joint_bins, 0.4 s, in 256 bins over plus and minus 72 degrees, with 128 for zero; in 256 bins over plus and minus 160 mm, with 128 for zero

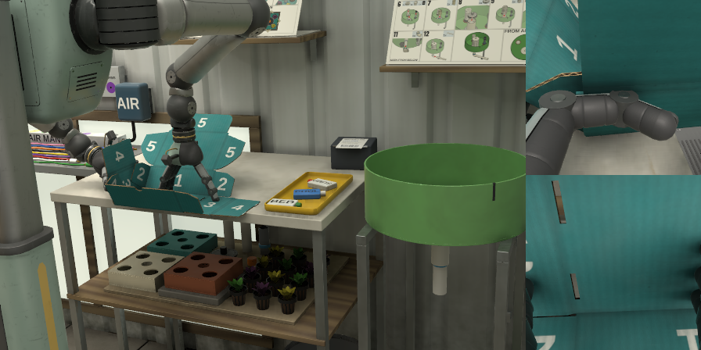R joints 90 16 -122 98 -58 -5 78, 465 -69 837, 0 1 -100, -5 100 1, 126, tips 0 -77 145, 23 75 147, 0 75 146, -23 75 146. L joints 58 48 -99 78 -22 52 121, 478 110 860, -13 -94 -32, -99 14 -1, 126, tips 0 98 131, 23 21 98, 0 -76 147, -23 -75 147. Torso joints 801. Base. Camera -975 -1035 1371, 85 44 -28, 44 -89 -6

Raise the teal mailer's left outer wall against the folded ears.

128 128 128 128 128 128 128 241 128 129 128 128 127 128 128 128 128 128 127 129 116 133 134 136 139 124 124 255 128 128 128 128 128 130 128 128 128 128 128 128 128 128 128 128
